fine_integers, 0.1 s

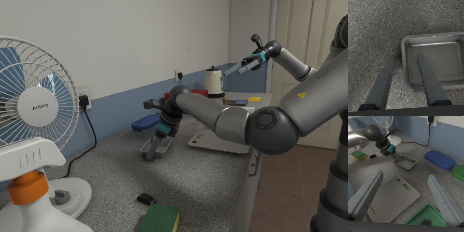R 391 -142 259, 57 75 -35, 76 -64 -12, 80. L 581 203 31, 51 7 -86, 27 -96 9, 40. Camera 208 665 341, 49 -82 -30, -87 -49 -7
39053,-14202,25893,-20280,-8452,-13145,8000,58143,20304,3113,29824,4508,8424,4000

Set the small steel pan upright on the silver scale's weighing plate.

39049,-14205,25889,-20281,-8457,-13147,8000,58138,20315,2801,29818,4509,8434,4000
